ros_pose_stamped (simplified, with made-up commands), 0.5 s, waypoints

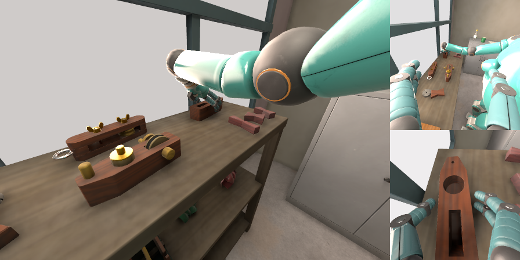R 704 -301 40, 36 -61 -70, -88 -48 -2, 74, tips 0 -46 145, 12 45 146, -12 45 146. L 233 307 379, 48 -85 -22, -87 -50 5, 126, tips 0 75 145, 12 -74 147, -12 -74 147. Base. Head -22 28. Camera 192 -34 223, 82 -33 -47, -37 -93 0
right_pose: {position: {x: 0.7045, y: -0.3010, z: 0.0399}, orientation: {x: 0.793, y: -0.472, z: 0.336, w: 0.188}}
right_gripper: {position: 0.0740}
right_thumb: {thumb_x: 0.0000, thumb_y: -0.0465, thumb_z: 0.1450}
right_index: {index_x: 0.0115, index_y: 0.0446, index_z: 0.1464}
right_middle: {middle_x: -0.0115, middle_y: 0.0446, middle_z: 0.1464}
left_pose: {position: {x: 0.2335, y: 0.3073, z: 0.3788}, orientation: {x: 0.684, y: -0.377, z: 0.530, w: 0.330}}
left_gripper: {position: 0.1261}
left_thumb: {thumb_x: 0.0000, thumb_y: 0.0751, thumb_z: 0.1454}
left_index: {index_x: 0.0115, index_y: -0.0741, index_z: 0.1465}
left_middle: {middle_x: -0.0115, middle_y: -0.0741, middle_z: 0.1465}
base: {forward: 0.0000, left: 0.0000, turn_left: 0.000}
head: {pan: -0.384, tilt: 0.489}

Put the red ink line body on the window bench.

right_pose: {position: {x: 0.7044, y: -0.3009, z: 0.0399}, orientation: {x: 0.793, y: -0.472, z: 0.336, w: 0.188}}
right_gripper: {position: 0.0558}
right_thumb: {thumb_x: 0.0000, thumb_y: -0.0365, thumb_z: 0.1450}
right_index: {index_x: 0.0115, index_y: 0.0355, index_z: 0.1464}
right_middle: {middle_x: -0.0115, middle_y: 0.0355, middle_z: 0.1464}
left_pose: {position: {x: 0.2333, y: 0.3072, z: 0.3789}, orientation: {x: 0.685, y: -0.378, z: 0.529, w: 0.330}}
base: {forward: -0.0003, left: 0.0000, turn_left: 0.000}
